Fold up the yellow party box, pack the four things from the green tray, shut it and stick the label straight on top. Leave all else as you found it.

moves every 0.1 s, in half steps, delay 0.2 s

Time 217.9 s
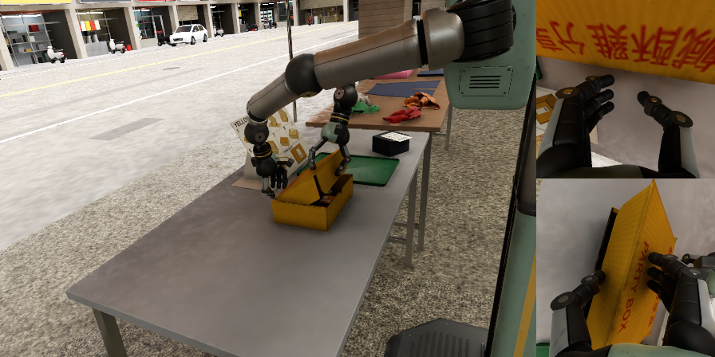C523 R534614528464586463407465509061t500461645i523539646m500540647r477540647e602534614 L493636545518595525458530415033t500526644i523476646m500475646r477476646e519532472

Rt500505500i500496500m500496500r500496500 Li500499500r500499500
Ri500496500m500495500r500495500
Rt500505500 Li500500499
Rt500505499
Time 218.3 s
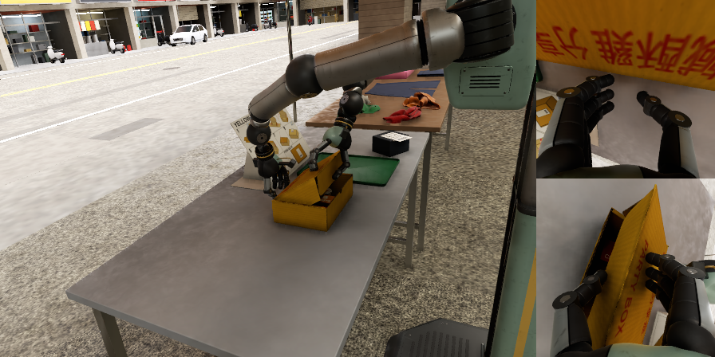C523 R533616529456579457412453503055t500464645i523536646m500537647r477537647e609538617 L494636546518595525458530415033t500526645i523475647m500475647r477476647e519533471

Ri500497500
L502498496
hold
hold
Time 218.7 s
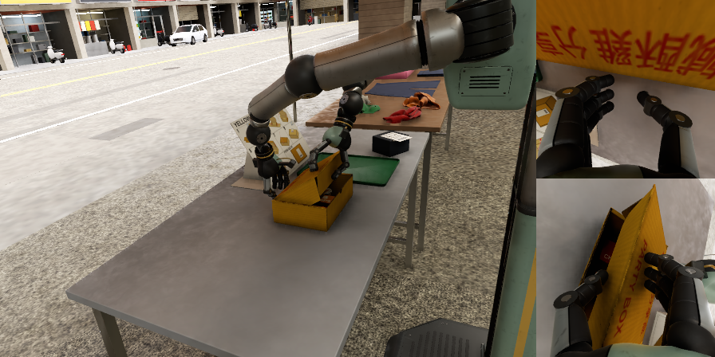C523 R533616529456579457412453503052t500465645i523534647m500535647r477536647e610538617 L494636545518595525458531415033t500526645i523475646m500475647r477476647e519533471

R513516498503498511500t500502500i500498500r500498500 L502498496
R520528497508496520500t500501500i500499500m500499500r500499500
R523530494513504514500t500499500i500501500m500501500r500501500 L504498497
R520522492516512504500
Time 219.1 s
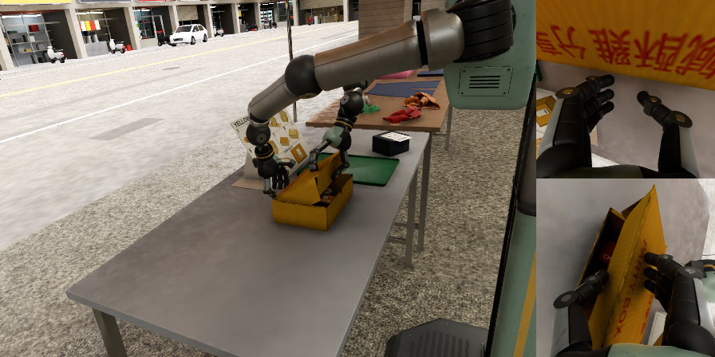C523 R534617529454577457414450503051t500466645i523534647m500535647r477535647e611539618 L494636545518595525458531415033t500526645i523475646m500475647r477476647e519533471

R514510487516516490500
R509500487516518479500m500499500r500499500
R506494488516518474500t500499500i500501500m500501500r500499500e417474457
R506494488515518472500t500498500i500503500r500500499
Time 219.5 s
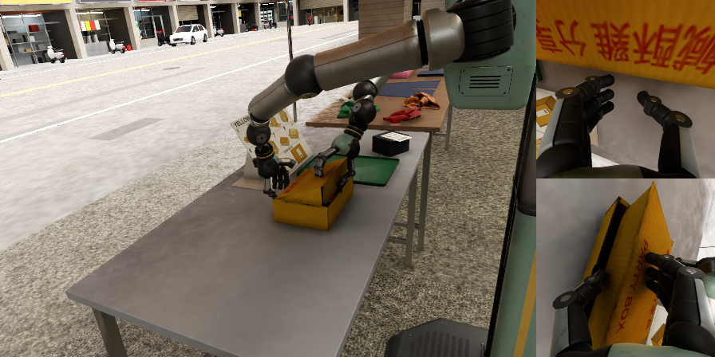C523 R537622528448580469416446503055t500464645i523536647m500537647r477539647e610544615 L494636545518595525458531415033t500526645i523475646m500475647r477476647e519533471

R508496488515518472500t500492500i500507500m500505500r500504500
R508496488515516472500t500495500i500504500m500502500r500500499
R509504491513512471500t500495500i500505500m500504500r500502500
R505510494508506468500t500501500i500501500m500500499
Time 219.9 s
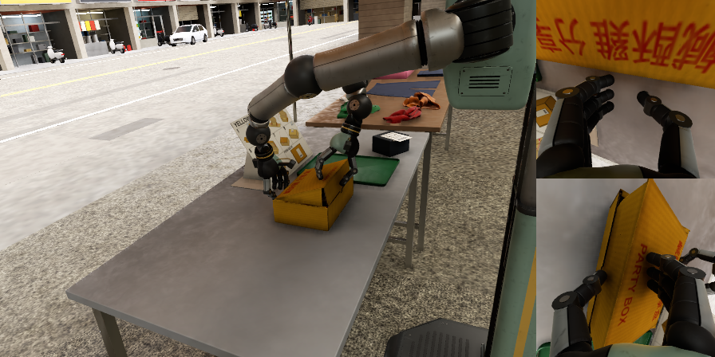C523 R539621526461591484408463510060t500462645i523538647m500540647r477541647e593539606 L494637545518595525458531415033t500526645i523475646m500475647r477476647e519533471

R504518497501500467500t500506500i500497500m500497500r500498500
R501522498499498468500t500508500i500495500m500495500r500496500
R501526498497498467500t500508499m500496500e476500467
R501526498496498469500t500507499i500495500m500496500r500494500e473492466 L501494498
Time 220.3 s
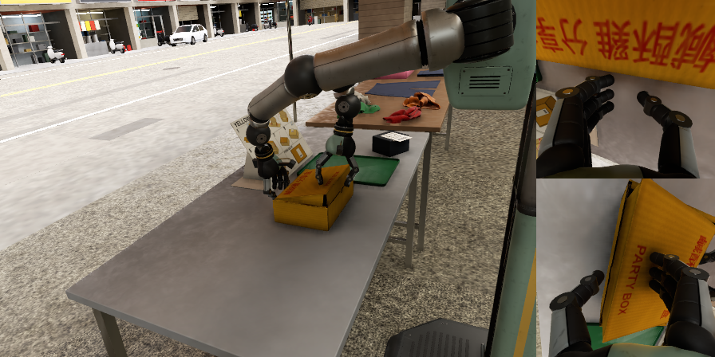C523 R540623526482598491402483513065t500460645i523541647m500542646r477543646e584537596 L494636545518595525458531415033t500526645i523475646m500475647r477476647e519533471

R501516498497498480500t500497500i500499500m500498500r500493500 L488470492
R504500500m500499500r500493501 L475444483e488464492
R515472506t500494501r500493501e502474513 L474428473500498500500e482452475
R523442521499496502500t500499501i500498500m500498500r500497501e508444533 L482424461e481450459
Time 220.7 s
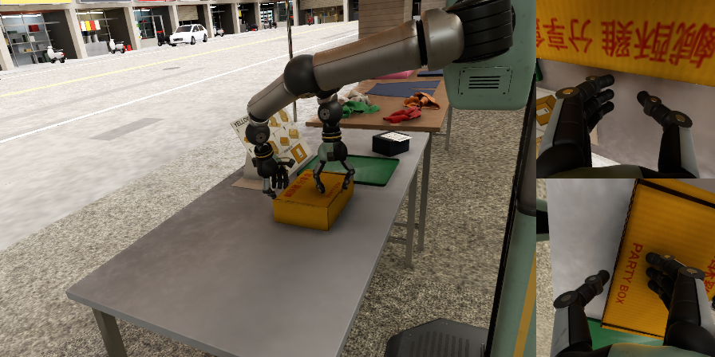C523 R539627526502599489401503512053t500467644i523536647m500537647r477541646e579535590 L493634544518595525458531415033t500526645i523475646m500475647r477476647e518531470

R529432549501488512500t500501500m500497500r500498500e531440561 L490422450
R536444573501480521500i500499500m500499500e561454586 L497424444500504500500t500502500i500498500m500498500r500498500
R540456588501476525500t500507499i500497500m500497500r500496500 L505432442497518505500t500506500i500494500m500494500r500494500
R540462593502474526500t500501500i500499500m500499500r500499500 L511444445494534512500t500509500i500491500m500491500r500491500
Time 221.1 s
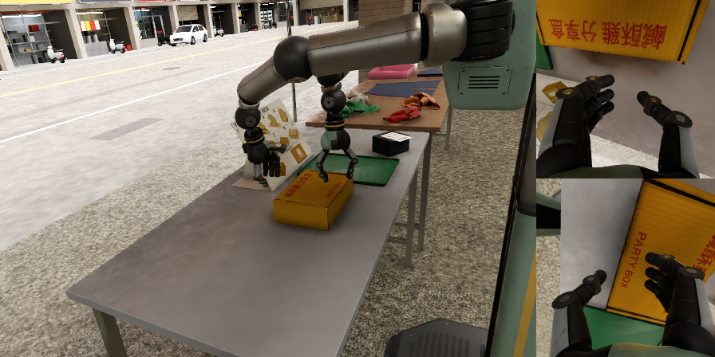C523 R543618531499599489400500508056t500463645i523536647m500536647r477536647e582526597 L488619537518595525458531414033t500526645i523475646m500475647r477476647e513520460

R538464596504472527500r500499500 L513462453491546518500t500511500i500489500m500489500r500489500
R539466595503472529500 L516476461490550520500t500512500i500488500m500488500r500488500
R538466592501474528500 L516486470490552520500
R539466590502474526500e651486556 L513490475492552520500
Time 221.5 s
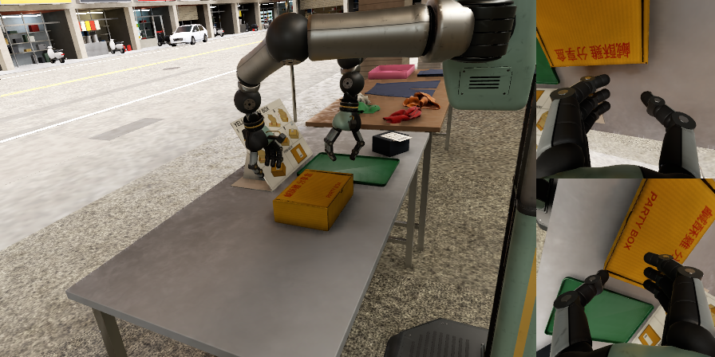C523 R551609550482598489403481488051t500466645i523534647m500535647r477534647e603520617 L489607525514597519438523425048t500533645i523468646m500468647r477468647e511509449

R536468586503476524500e649484539 L511492479492552520500
R531472575502478522500 L510490480492550520500t500502500
R517482545502486513500 L511488483492550520500
R506494514 L512488486490552520500e508468515
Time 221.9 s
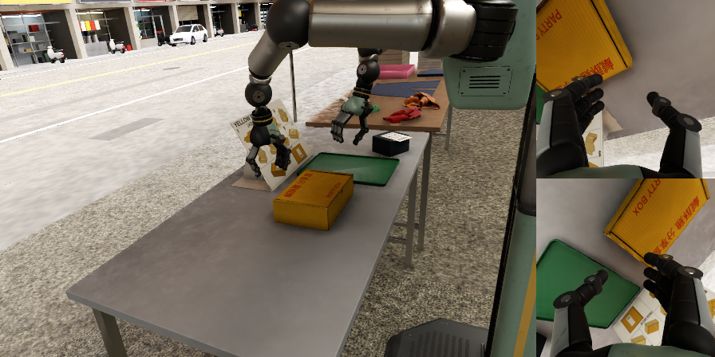C523 R559602569465593485412462470052t500465645i523534647m500535647r477534647e635517630 L491605519504599509412508454064t500541645i523459646m500459647r477460647e511502448

L510490489490552520500e509466514
L511488492493550519500e508472511
L514486494493548519500e508472506
L518484496493544519500
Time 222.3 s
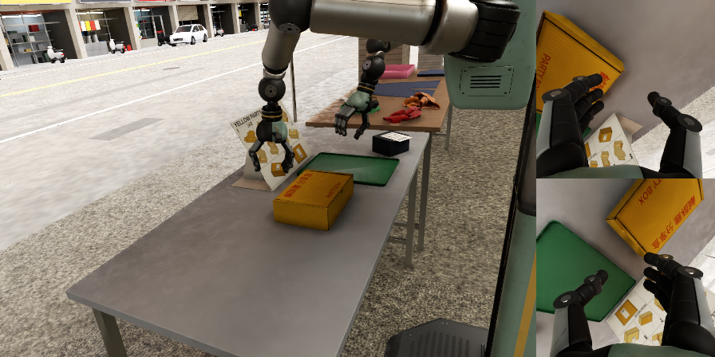C523 R561600575461591483417458464052t500465645i523534647m500535647r477534647e646517631 L493603517491599504401491491066t500542645i523459646m500459647r477459647e513495450

L513490498496528512500
L505496498
hold
hold
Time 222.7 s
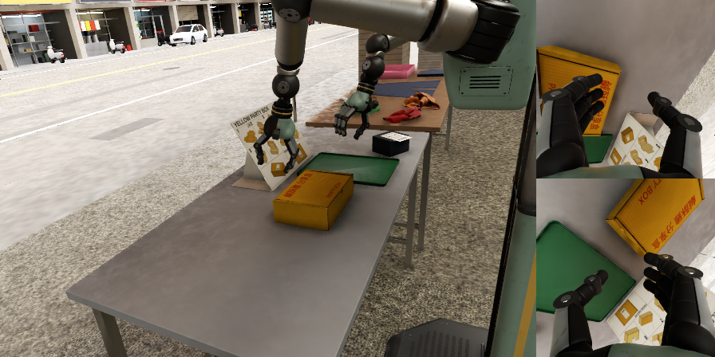C523 R561600575461591483417458464052t500465645i523534647m500535647r477534647e646517631 L496600516480598505405479522066t500542645i523459646m500459647r477459647e514489450

hold
hold
R502498496
R500498496
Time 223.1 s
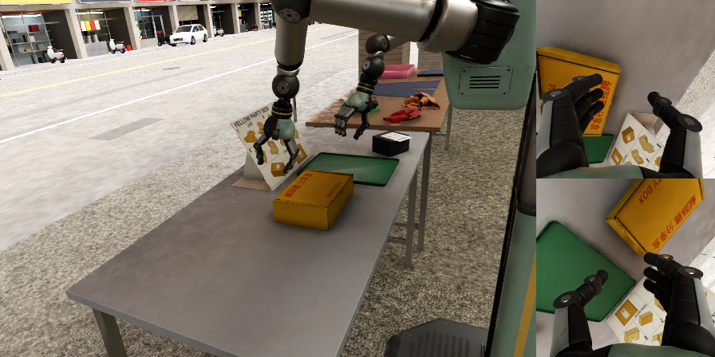C523 R561600575461591483417458464052t500465645i523534647m500535647r477534647e646517631 L495600516480598505405479522066t500542645i523459646m500459647r477459647e514490450

hold
hold
hold
B499500499
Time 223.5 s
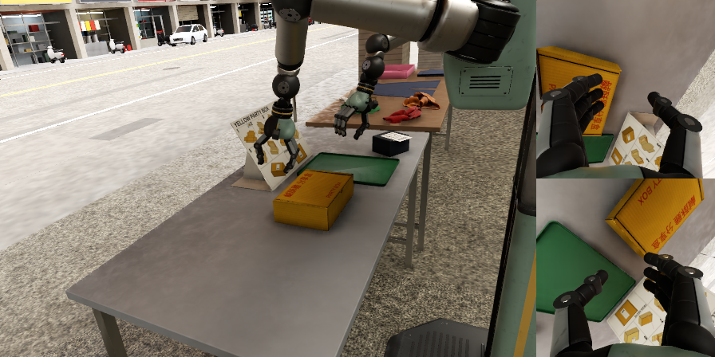C523 R561600575461591483417458464052t500465645i523534647m500535647r477534647e645517631 L496600516480598505405479522066t500542645i523459646m500459647r477459647e514490450

B496496489
B490490472
B484483456
B480479447
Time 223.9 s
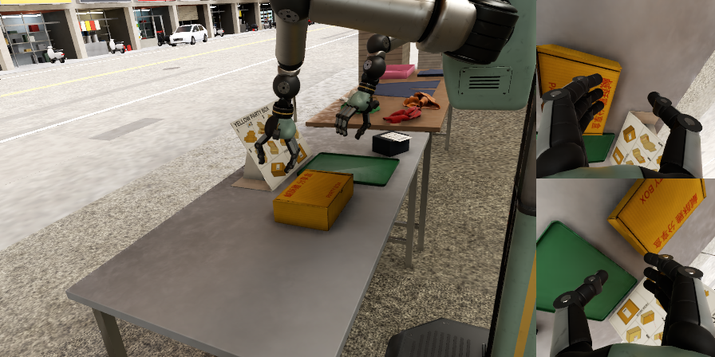C523 R563600576461591485416458466052t500465645i523534647m500535647r477534647e648517631 L497601519480598505405480524066t500542645i523459646m500459647r477459647e515490452

B479479446
B483483454
B490490472
hold
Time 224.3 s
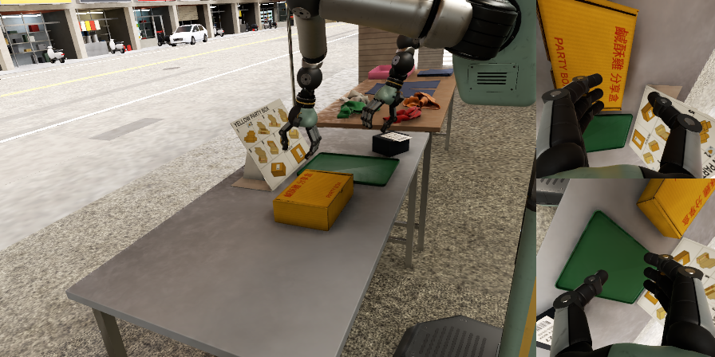C523 R592600591459591490412458479052t500465645i523534647m500535647r477534647e680517631 L517600545481598508410479538066t500542645i523459646m500459647r477459647e522489474

hold
R491500495
hold
R514498503499500502500
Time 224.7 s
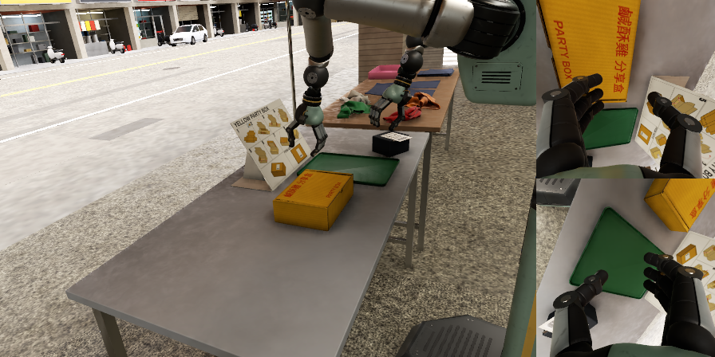C523 R595600592459591492411458482052t500465645i523534647m500535647r477534647e689517631 L519601548482598509411480541066t500542645i523459646m500459647r477459647e525490480

L511492501499500502500
hold
hold
L496502495
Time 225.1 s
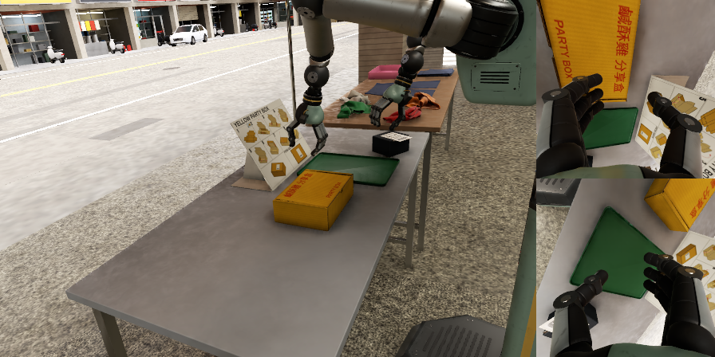C523 R597600593458590491411457482052t500465645i523534647m500535647r477534647e691517630 L521600549481598508411479541066t500542645i523459646m500459647r477459647e525489481

hold
R509500505503506504500t500503500i500497500m500497500r500497500
R530504520506518514500t500506500i500494500m500494500r500494500
R546508533509530522500t500510500i500490500m500490500r500490500
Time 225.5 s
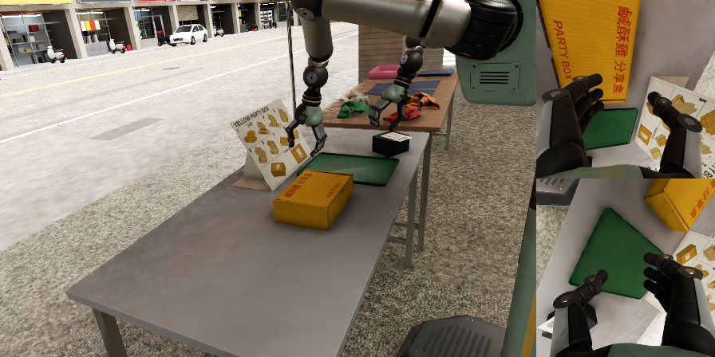C523 R596600593458590492411457482052t500465645i523534647m500535647r477534647e691517630 L520601549481598508411480541066t500542645i523459646m500459647r477459647e525490481

R554510539511536526500t500511500i500489500m500489500r500489500
R555510542513538527500t500507498i500496499m500496499r500497499
R551512540511538526500t500501500i500499500m500499500r500499500
R548512538512536524500t500502500i500498500m500498500r500498500
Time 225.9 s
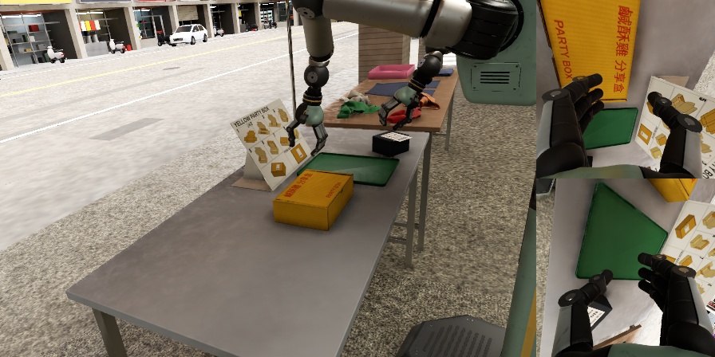C523 R605602601444582509417444499034t500474645i523525647m500525647r477525647e709520625 L521600549481598508411479541066t500542645i523459646m500459647r477459647e525489481

R545510535510534523500t500506499i500496500m500496500r500496500
R542508533510532523500t500499500i500499500m500499500r500500501
R538508531511530522500t500501500i500498500m500498500r500498500
R537508533511530522500t500507498i500496499m500496499r500496499
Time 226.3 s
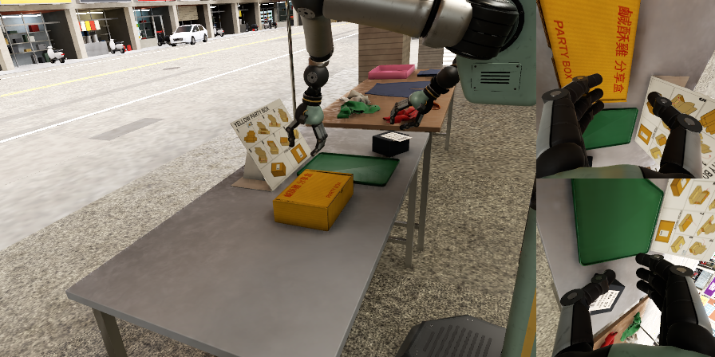C523 R615605610436570531430430515028t500477644i523522647m500523646r477523646e726519616 L520600549481598508411479541066t500542645i523459646m500459647r477459647e525490481

R537508533510530523500t500500501i500499500m500499500r500498500
R541508535511534526500t500504499i500497499m500498499r500497499
R541508537513536527500t500497501i500501500m500501500r500501500e457572514
R533506528510530521500t500498501e469566504
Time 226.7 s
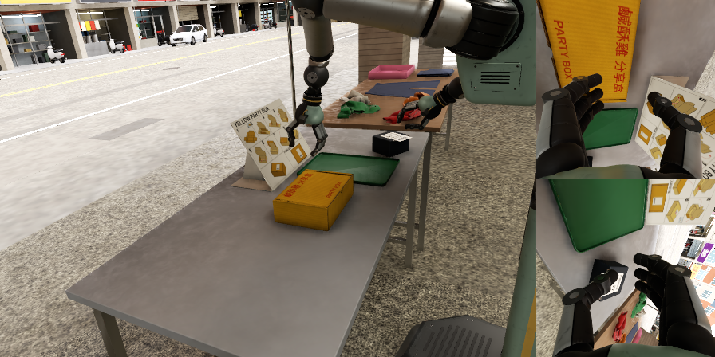C523 R624607618435557550446419523023t500479644i523520646m500520646r477521646e725523616 L520600549481598508411479541066t500542645i523459646m500459647r477459647e525490481

R520504517507520513500m500501501
R512500511506514510500
R511500510506512510500
R509500509504512509500e495530493
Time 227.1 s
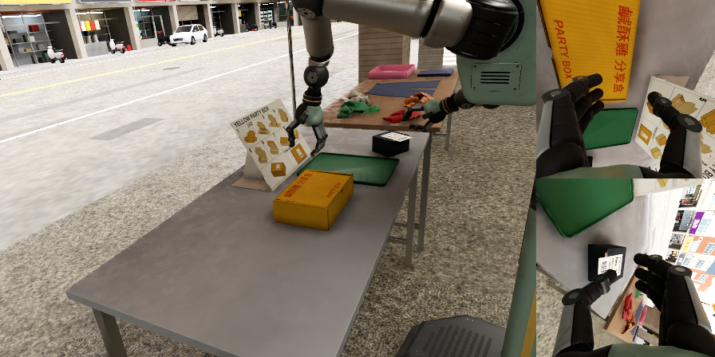C523 R630609624439546565462412527026t500477645i523521646m500521646r477521646e719534617 L520600549481598508411479541066t500542645i523459646m500459647r477459647e525490481

R510502507503512508500e512532481
R515502510503512508500e523530474
R515502510504512509500e528534467
R517502511506512510500e531536462
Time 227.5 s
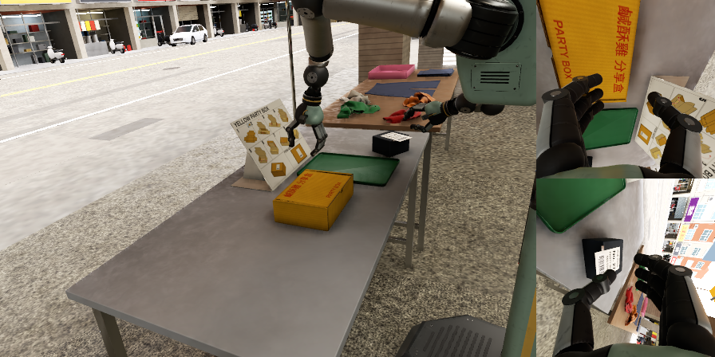C523 R633609627443541571470409528026t500477645i523521646m500521647r477521646e719541615 L520600549481598508411479541066t500542645i523459646m500459647r477459647e525490481

R519504512504514509500e529536461
R518502514504514509500e526532464
R518502514505514507500e521532464
R512500508504510505500e513524475
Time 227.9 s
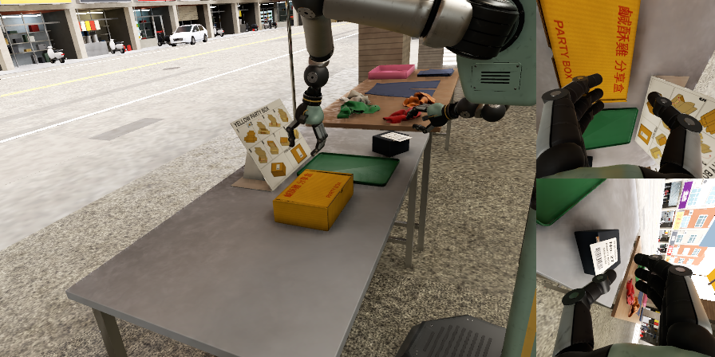C523 R636610630447535577479406528026t500477645i523521646m500521647r477521646e726547608 L520600549481598508411479541066t500542645i523459646m500459647r477459647e525490481

Re506512489
R501498498
hold
hold
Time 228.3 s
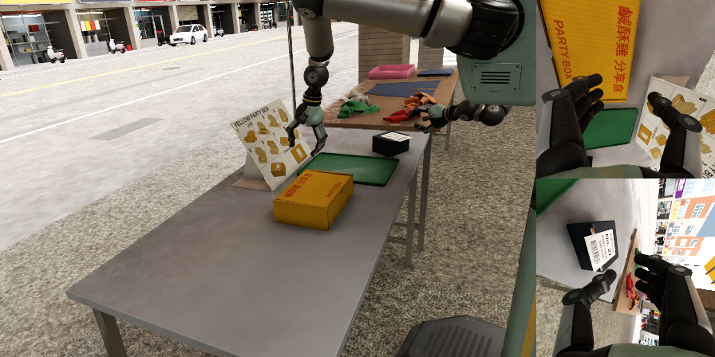C523 R638610632451531581483405527026t500477645i523521646m500521647r477521646e729552603 L520600549481598508411479541066t500542645i523459646m500459647r477459647e525490481

hold
hold
R501496498
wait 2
R497532494504500502500e501532476
R494568490504500505500e503564447
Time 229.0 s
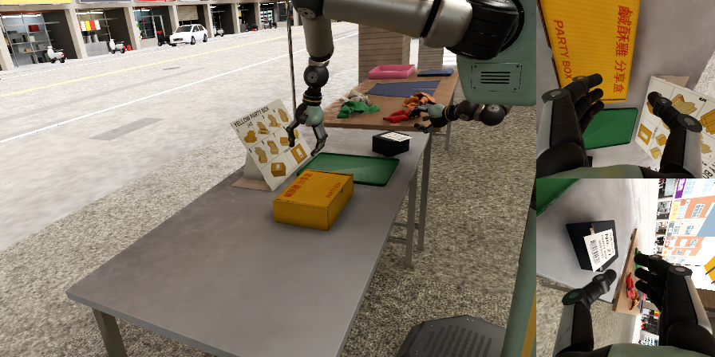C523 R639610632451531581483405527026t500477645i523521646m500521647r477521646e729552603 L520600549481598508411479541066t500542645i523459646m500459647r477459647e525490481

R493588492504502505500e504580428
R489586499505502503500e499576423
R485562517e493554444
R479530532502502501500t500502500i500499501m500498500r500499501
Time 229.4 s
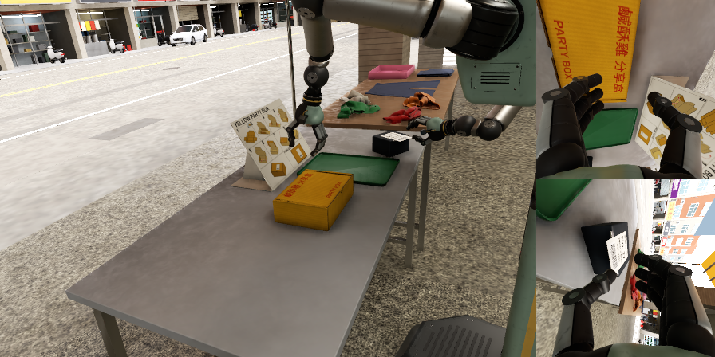C523 R637625632450527582486404524026t500477645i523521646m500521647r477521646e730563593 L520600549481598508411479541066t500542645i523459646m500459647r477459647e525490481

R476510537500500500500t500505500i500496501m500495500r500496501
R482502531t500505500m500495500
R492498516t500505500i500495500m500495500r500494500 L501498498
Rt500505500i500494500m500494500r500494500
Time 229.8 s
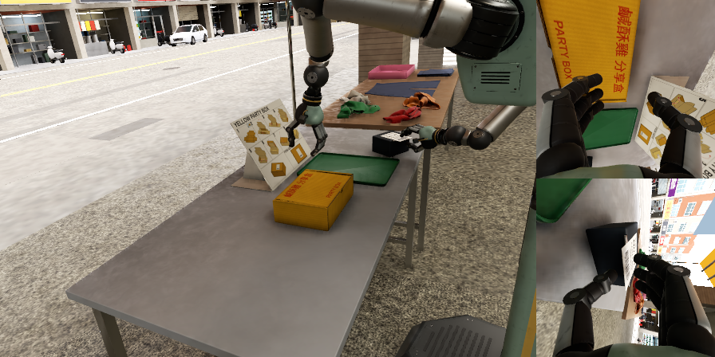C523 R632631638451526583487403522022t500479645i523519647m500519647r477520647e727571587 L520600549481598508411479541066t500542645i523459646m500459647r477459647e525490481

Rt500505500i500494500m500495500r500494500
Rt500505500i500494500m500494500r500494500
Rt500505500i500494500m500494500r500494500
Rt500505500i500494500m500494500r500493500
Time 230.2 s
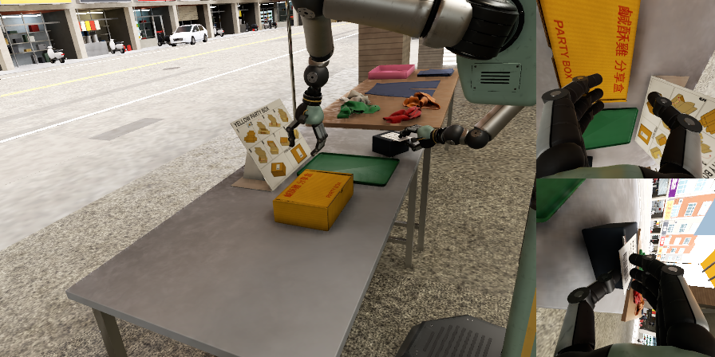C523 R631631640451526583487403522010t500485645i523513647m500513647r477513647e727570588 L520600549481598508411479541066t500542645i523459646m500459647r477459647e525490481

Rt500505500i500494500m500494500r500493500
R499494497t500505500i500495499r500495499
R500480496t500503500i500498499m500499499r500498499
R501464494t500505498i500497498m500497498r500496498
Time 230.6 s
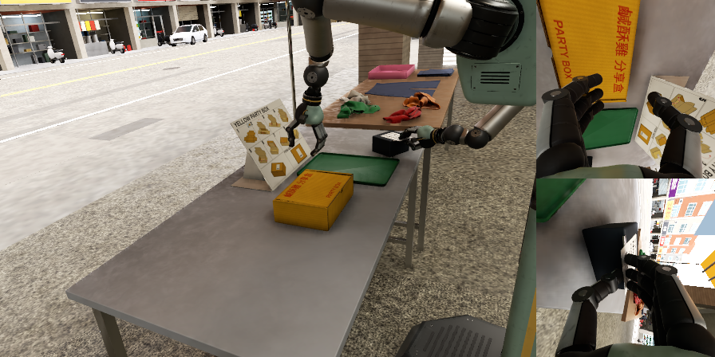C523 R631631640451526583486404522000t500489645i523507647m500507647r477507648e727570588 L520600549481598508411479541066t500542645i523459646m500459647r477459647e525490481

R505450491t500510494i500495497m500495497r500495497
R506438488498500499500t500512493i500494497m500493497r500493497
R507424486496500498500t500510495r500495498
R506412485496500498500i500496499m500491496
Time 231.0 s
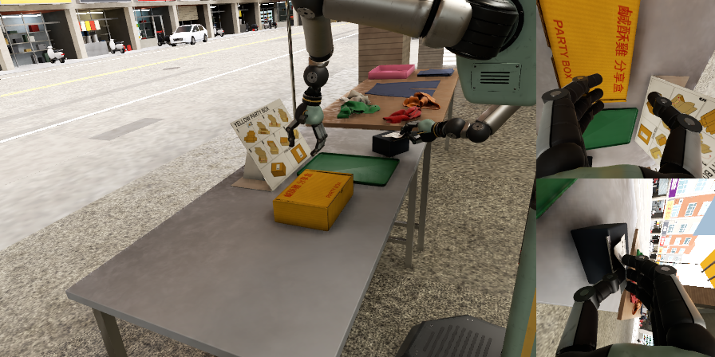C523 R632623639451527583486404523000t500492644i523503645m500507647r477503645e729567590 L520600549481598508411479541066t500542645i523459646m500459647r477459647e525490481

R507414486496500498500m500490496e524458510
R506426488496500498500e527470496
R505456491r500499500e517486493
R501482494
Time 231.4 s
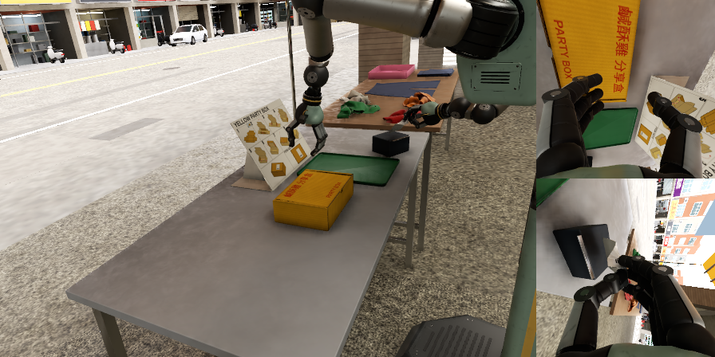C523 R633606636451530582485405526000t500494643i523499644m500507647r477499644e734557594 L520600549481598508411479541066t500542645i523459646m500459647r477459647e525490481

Rm500489496
hold
Rt500507497
hold
